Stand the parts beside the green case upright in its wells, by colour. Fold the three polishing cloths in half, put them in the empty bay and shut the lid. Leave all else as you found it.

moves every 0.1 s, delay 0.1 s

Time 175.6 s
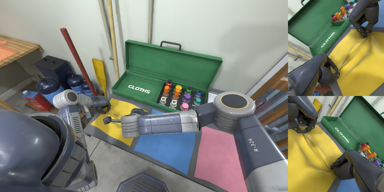C550 R490645321500600500513500599000t515551619i524547625m505536619r490543556l478542551e563575292 L446646338500600500432500426000t516457622i516440624m506457566r491460559l479460553e444635260 E522550

Li501504499m500499498l500499499
Ll500499499
Lm500499499r500499499
L500501498
R500499499 L500500498r500498499
R500497498 L500498498
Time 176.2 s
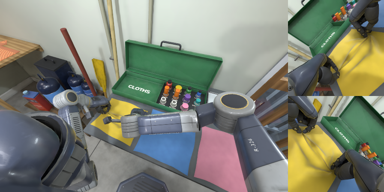C550 R490645321500600500513500599000t515551619i524547625m505536619r490543556l478542551e563575292 L446646338500600500432500426000t516457622i516440624m506455563r490458556l478459551e444635260 E522550

R501494498 L500495498
R501491499 L500491499t500497499
R501489499 L500488499
R501487499 L500487499i500503499
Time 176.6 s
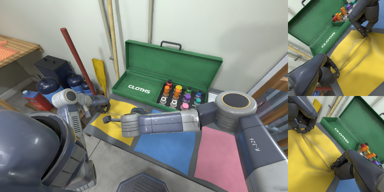C550 R490642320500600500513500599000t515551619i524547625m505536619r490543556l478542551e564573292 L446643338500600500432500426000t516456622i516442624m506455563r490457556l478459551e442635261 E522550

R501486499 L500486499
R501487499 L500487499
R501490498e501492501 L500489499
R501493498 L500492499
